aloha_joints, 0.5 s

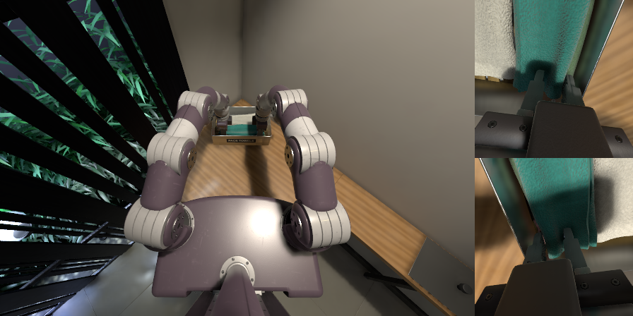R joints -8 66 17 56 0 40 -81, 570 -118 879, 1 0 -100, 100 -2 1, 29. L joints -13 69 14 54 0 42 -78, 570 74 878, 0 0 -100, -100 2 0, 29. Torso joints 813. Base. Head 0 63. Camera 8 0 1668, 45 0 -89, 0 -100 0
[-0.223, 1.197, 0.252, 0.946, -0.002, 0.740, -1.366, 0.31, -0.140, 1.148, 0.299, 0.984, -0.004, 0.699, -1.411, 0.31, 0.813, 0.000, 0.000, 0.000, 0.003, 1.098]

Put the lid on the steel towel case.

[-0.225, 1.052, 0.267, 1.042, -0.007, 0.755, -1.360, 0.45, -0.140, 1.004, 0.312, 1.077, -0.007, 0.718, -1.409, 0.45, 0.813, 0.000, 0.000, 0.001, 0.003, 1.098]
